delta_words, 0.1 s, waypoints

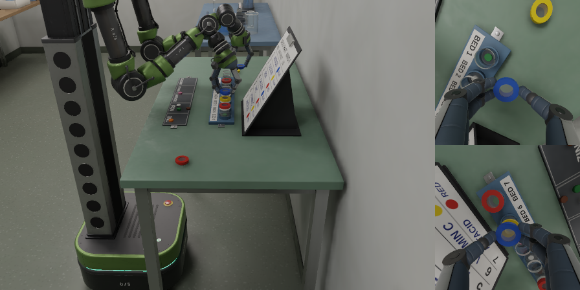R 20 556 1405, 0 100 -1, -89 0 46, 34, tips 0 -26 145, 12 25 147, -12 25 147. L 93 566 1725, 1 100 -1, 89 0 45, 35, tips 0 26 145, 12 -26 147, -12 -26 147. Base. Camera 655, -1 49 87, 100 2 0

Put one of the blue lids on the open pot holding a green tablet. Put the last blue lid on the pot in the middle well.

R right 3 down 1 away 62 tipaway 1 ccw 6 close 14t500509498i500492498m500493498 L left 50 down 4 away 15 ccw 2 close 14t500492498i500506498m500507498 B500501500
